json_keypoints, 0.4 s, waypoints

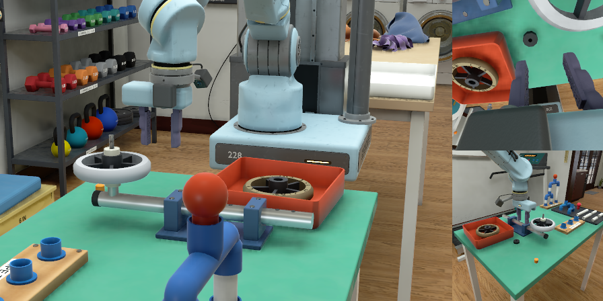R 612 -36 901, 0 -1 -100, -1 -100 1, 39. Camera 1704 361 1198, -93 -26 -26, -27 96 1
{"arm": {"points": [611.6, -35.7, 1021.4, 612.1, -6.9, 901.2, 611.4, -66.0, 901.6]}}

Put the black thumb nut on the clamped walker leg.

{"arm": {"points": [590.5, -17.8, 951.0, 590.7, 10.9, 830.8, 590.1, -48.2, 831.2]}}
